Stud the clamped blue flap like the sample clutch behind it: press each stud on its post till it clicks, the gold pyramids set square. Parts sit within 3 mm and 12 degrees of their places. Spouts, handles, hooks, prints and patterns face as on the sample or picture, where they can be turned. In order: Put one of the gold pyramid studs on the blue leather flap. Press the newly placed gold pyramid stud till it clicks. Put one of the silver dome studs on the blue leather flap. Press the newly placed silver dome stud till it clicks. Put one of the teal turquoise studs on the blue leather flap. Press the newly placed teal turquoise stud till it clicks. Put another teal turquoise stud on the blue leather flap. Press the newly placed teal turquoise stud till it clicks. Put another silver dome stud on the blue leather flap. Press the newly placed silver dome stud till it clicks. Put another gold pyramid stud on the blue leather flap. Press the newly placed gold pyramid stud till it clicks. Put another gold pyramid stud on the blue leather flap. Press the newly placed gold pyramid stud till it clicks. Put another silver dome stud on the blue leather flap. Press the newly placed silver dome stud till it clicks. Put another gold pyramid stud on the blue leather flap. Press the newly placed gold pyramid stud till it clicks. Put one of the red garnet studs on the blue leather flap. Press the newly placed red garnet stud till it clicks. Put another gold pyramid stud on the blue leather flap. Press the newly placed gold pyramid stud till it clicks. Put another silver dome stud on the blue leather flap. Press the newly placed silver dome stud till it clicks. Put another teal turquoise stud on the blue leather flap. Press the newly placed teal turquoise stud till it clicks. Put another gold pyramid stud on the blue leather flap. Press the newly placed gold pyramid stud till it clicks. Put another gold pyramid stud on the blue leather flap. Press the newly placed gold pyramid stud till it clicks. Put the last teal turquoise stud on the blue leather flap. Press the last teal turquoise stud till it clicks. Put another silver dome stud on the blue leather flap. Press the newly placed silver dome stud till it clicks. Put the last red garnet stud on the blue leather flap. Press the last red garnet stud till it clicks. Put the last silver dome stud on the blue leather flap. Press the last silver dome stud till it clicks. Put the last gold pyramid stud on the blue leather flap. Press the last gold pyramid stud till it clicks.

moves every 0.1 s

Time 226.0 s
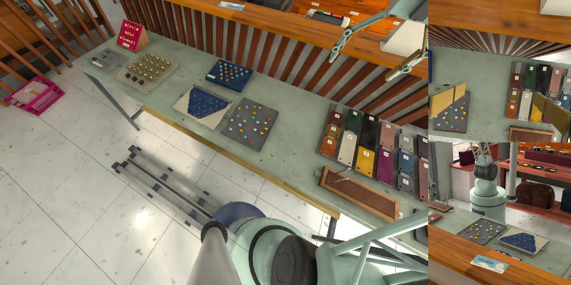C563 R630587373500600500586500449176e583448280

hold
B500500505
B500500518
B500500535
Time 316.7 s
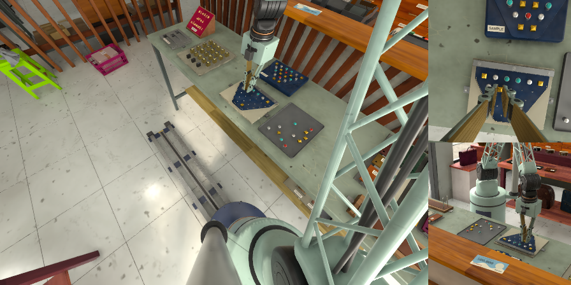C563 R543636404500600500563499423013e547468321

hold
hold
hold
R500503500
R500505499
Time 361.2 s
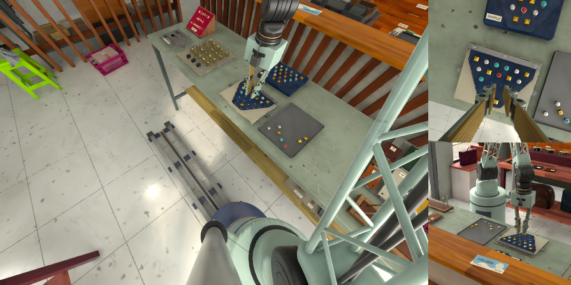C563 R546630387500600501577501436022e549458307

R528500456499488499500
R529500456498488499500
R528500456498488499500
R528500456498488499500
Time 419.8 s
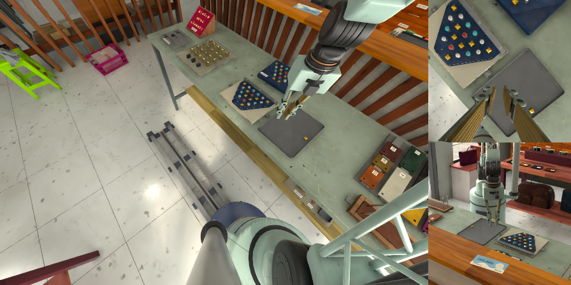C563 R580630354499600501599501490022e566449288

R533500473499481498500
R533500473499481498500
R534502474499481498500
R532502474499481498500
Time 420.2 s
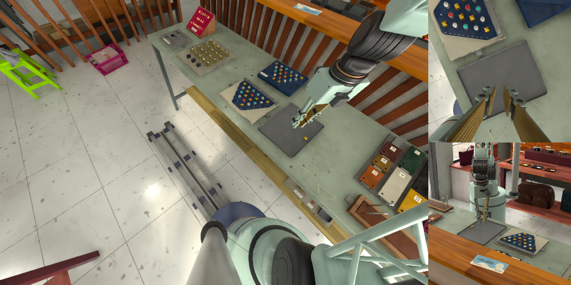C563 R594630342499600501598501519022e573447282

R530505477499481498500
R526507479498481498500
R520510484498483498500
R514511490499486498500
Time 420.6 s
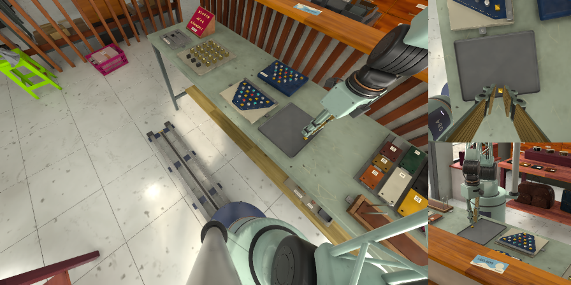C563 R605634334499600501589501545022e580447280

R507511494
R502510498499498499500
hold
hold
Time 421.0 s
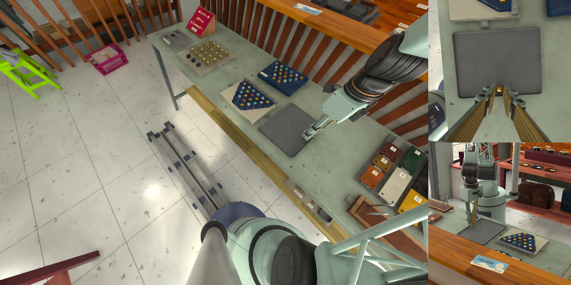C563 R606637334500600500587500549022e582449283

hold
hold
R500506500
R500512500
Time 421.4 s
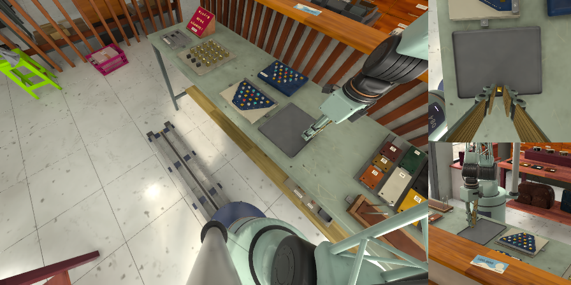C563 R606639334500600500587500549022e582449284

R500512501
R500508500
R500505500
R500503500
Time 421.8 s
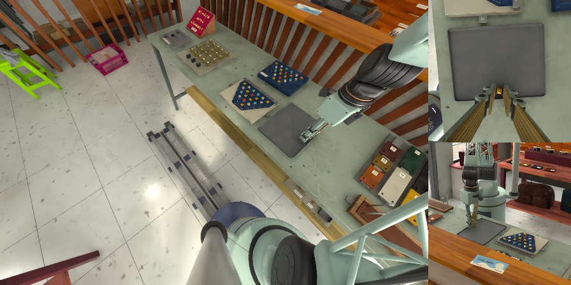C563 R606642334500600500587500548022e584451287

R500501500
R500501500500500500478
R500500500
hold
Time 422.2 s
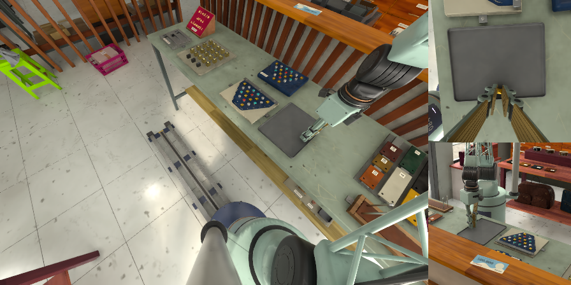C563 R606642334500600500587500549014e584451288

hold
hold
hold
R500491500
R499481501500501500500
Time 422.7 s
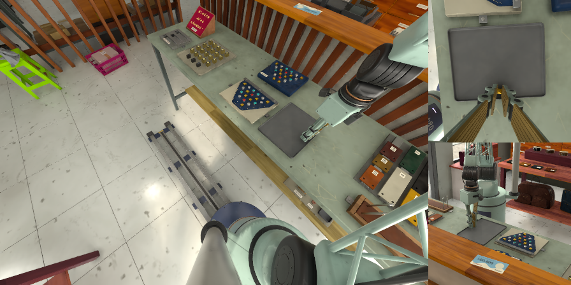C563 R606641333500600500587500548013e583450286

R492476505500506500500
R484478512500511500500
R474483519499515500500
R467488524500518500500
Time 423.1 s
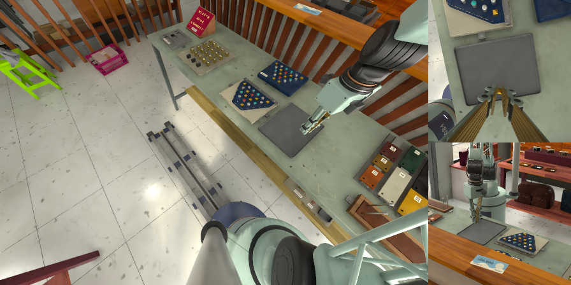C563 R599631338501600500594499534013e576447281

R462494528500519501500
R460497529501519502500
R460500530501519502500
R459501529501519502500
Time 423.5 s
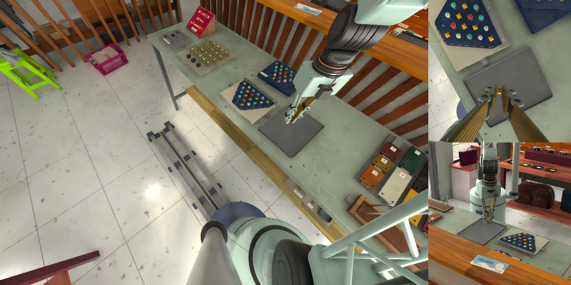C563 R582629350502600499600498506013e566448286

R459501530502519502500
R459501529502519503500
R460501529502519503500
R460501530501519502500
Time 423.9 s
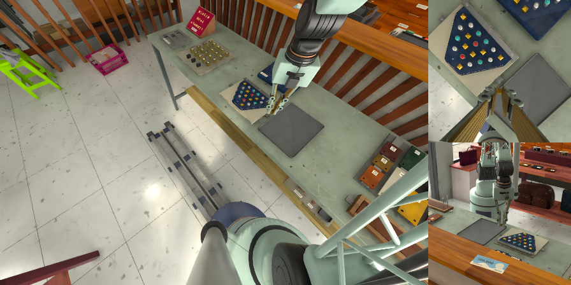C563 R564629363502600499597498477013e557450293

R459501530501519502500
R459501529501519502500
R460502529502519502500
R460504530502519502500
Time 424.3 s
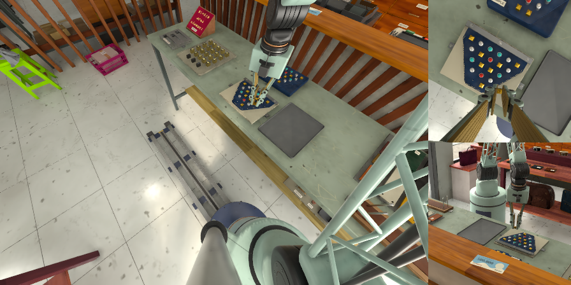C563 R546629375502600499586498449013e548454301

R463505527501520502500
R468508524501519502500
R476509518502517502500
R483511512502514502500
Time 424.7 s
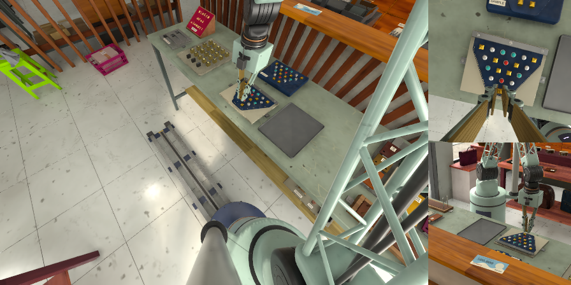C563 R532632385502600499569498427013e541460308

R491511507501508502500
R498511503
hold
R501502499501500500500
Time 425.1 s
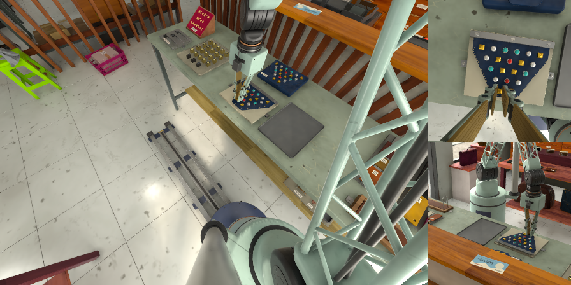C563 R530636387500600499563500423013e540462312

hold
hold
R499502501
R499504501
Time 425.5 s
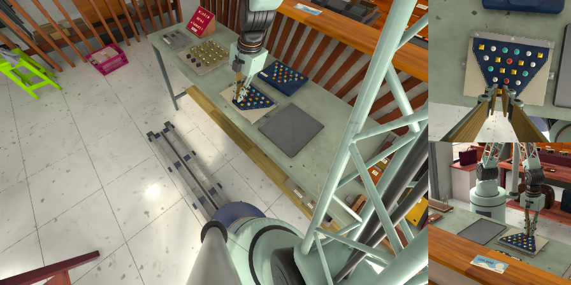C563 R530636387500600500563500423013e540462312

R499506500
R500505500
R500505500
R500505500
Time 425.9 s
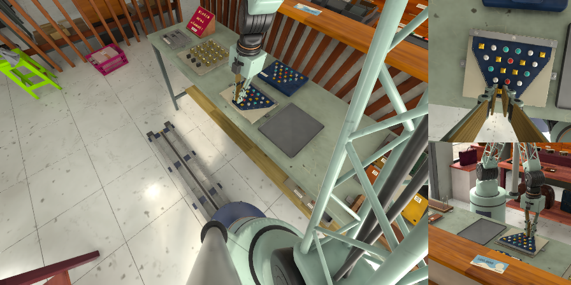C563 R530639387500600500563500423013e540463313

R500505499
hold
hold
R501500499
R501496499
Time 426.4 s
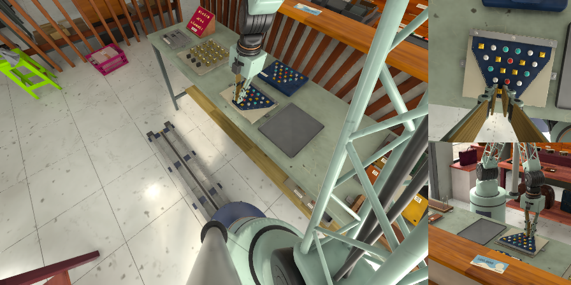C563 R530638387500600500563500423013e540463313

R500493499
R500493500
hold
hold
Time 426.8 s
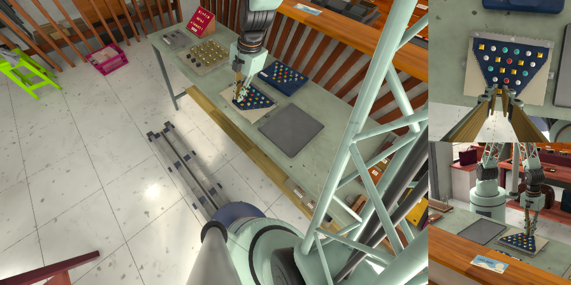C563 R530636387500600500563500423013e540462311

hold
R500502500
R499505500
R499506501
